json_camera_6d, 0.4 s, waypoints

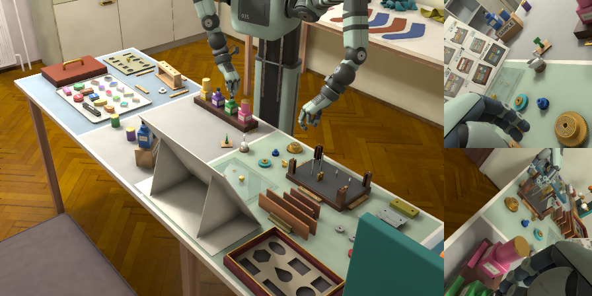R 39 -208 1801, -2 83 56, 50 49 -71, 0, tips 12 40 103, 20 41 105, 5 43 105, -8 37 46. L 297 -77 1609, 0 83 56, 94 -19 27, 25, tips 13 -20 104, 20 -59 106, 5 -58 105, -8 -34 55. Base. Camera 942, 0 -83 -56
{"right": {"position": [0.039, -0.208, 1.801], "rotation": [0.868, -0.265, 0.420, 0.496, 0.494, -0.714], "gripper": 0.000, "thumb": [0.012, 0.040, 0.103], "index": [0.020, 0.041, 0.105], "middle": [0.005, 0.043, 0.105], "ring": [-0.008, 0.037, 0.046]}, "left": {"position": [0.297, -0.077, 1.609], "rotation": [-0.332, -0.530, 0.780, 0.943, -0.189, 0.274], "gripper": 0.025, "thumb": [0.013, -0.020, 0.104], "index": [0.020, -0.059, 0.106], "middle": [0.005, -0.058, 0.105], "ring": [-0.008, -0.034, 0.055]}, "base": [0.000, 0.000, 0.000]}

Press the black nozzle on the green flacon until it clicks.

{"right": {"position": [0.038, -0.197, 1.810], "rotation": [0.867, -0.266, 0.420, 0.497, 0.500, -0.709], "gripper": 0.000, "thumb": [0.015, 0.052, 0.097], "index": [0.018, 0.035, 0.102], "middle": [0.005, 0.036, 0.102], "ring": [-0.008, 0.037, 0.046]}, "left": {"position": [0.296, -0.076, 1.609], "rotation": [-0.332, -0.531, 0.780, 0.943, -0.189, 0.273], "gripper": 0.025, "thumb": [0.013, -0.020, 0.104], "index": [0.020, -0.059, 0.105], "middle": [0.005, -0.058, 0.105], "ring": [-0.008, -0.034, 0.055]}, "base": [0.000, 0.000, 0.000]}
